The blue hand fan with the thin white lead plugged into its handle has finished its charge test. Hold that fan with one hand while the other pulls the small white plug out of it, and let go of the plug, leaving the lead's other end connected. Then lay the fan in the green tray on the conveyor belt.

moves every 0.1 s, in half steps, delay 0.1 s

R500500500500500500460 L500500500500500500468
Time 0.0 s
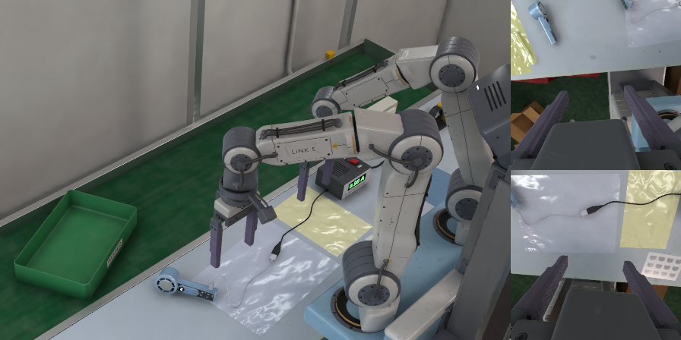C540 R560814611500600500570500571080e618708592 L511778519500600500570500571080e583703518

R490508490498498508500 L499520518500498492500
R471522475497494520500 L493552544499494482500
R453536460497488532500 L490582572497488472500
R442544448499484540500 L489600586495486466500
R436550444505482542500 L489608594491484464500
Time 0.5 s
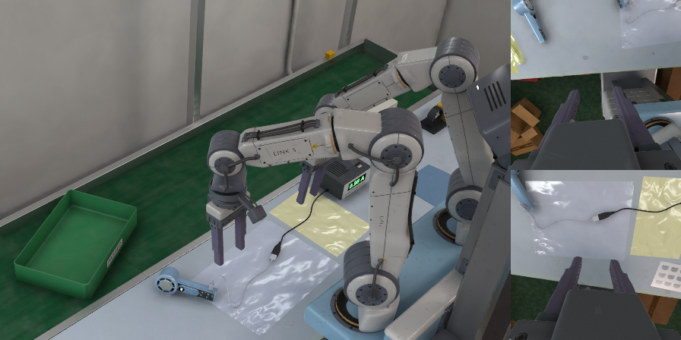C540 R555818607488599498567509574040e617708592 L509786527510599499567494574048e575703518

R434552442509482540500 L487612594487482466500
R434552442513482538500 L485614595485480472500
R434554442515482536500 L485614593483480477500
R434554442515482536500 L485614593481478483500
R432556442515482536500 L483616593480478487500
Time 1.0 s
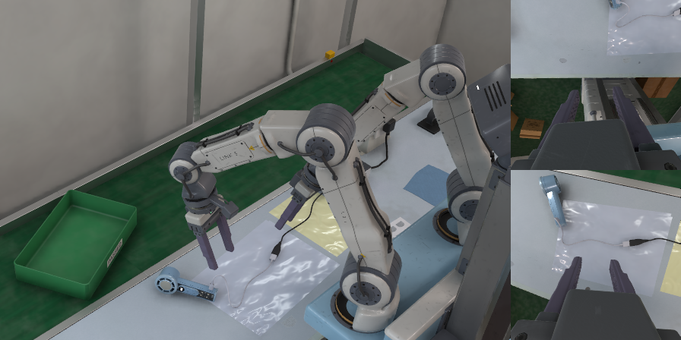C540 R542829595462593503553519583040e611710588 L506809546532594492555488583048e547710529

R432556440515482538500 L483618591480476491500
R432558440515482538500 L481618589482476495500
R430560440515482538500 L481620589482476499500
R430564444519482535500 L481620587484476503500
R430568448523484535500 L483624585486476504500
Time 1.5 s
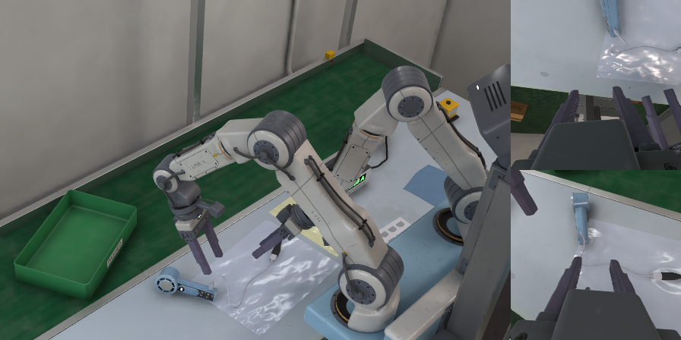C540 R528841583440579506536521591040e594720582 L502834565540591485539498592048e528727545

R435570456527486533500 L483624579488476506500
R445566466527488527500 L484618567490480506500
R457560479525492519500 L488606548492484506500
R472544489516496511500 L493576530
R486528494 L496544514
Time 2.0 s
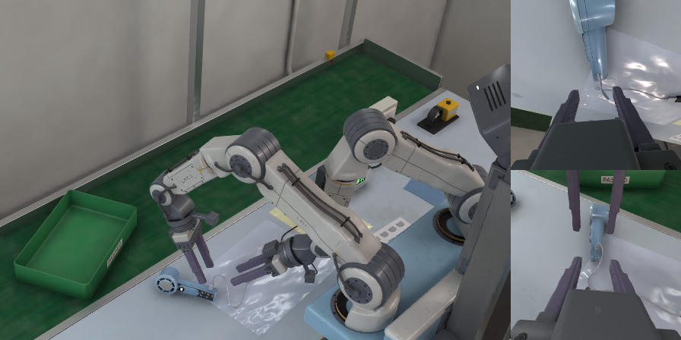C540 R516855576425565513525510596040e577740571 L499858579539590483525508596048e519748559

hold
hold
hold
hold
R472516509498498500500 L504524500496498502500
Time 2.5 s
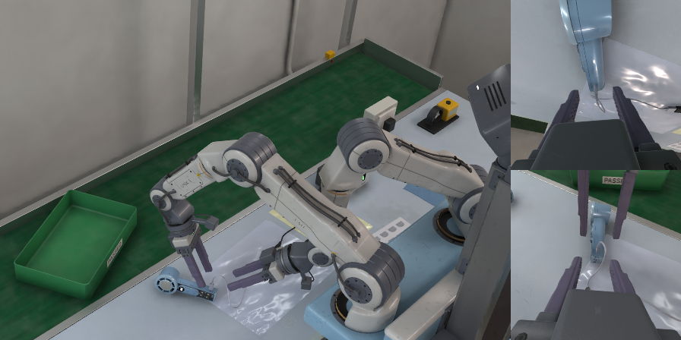C540 R515857575424563514525508597040e574745569 L499862580538591483524508597048e517752561

R446534516494496502500 L508548498494496502500
R435546520 L508560498
R438546516494498500500 L506554498496498500500
R454536510496498500500 L502540498
R466526507 L500530498
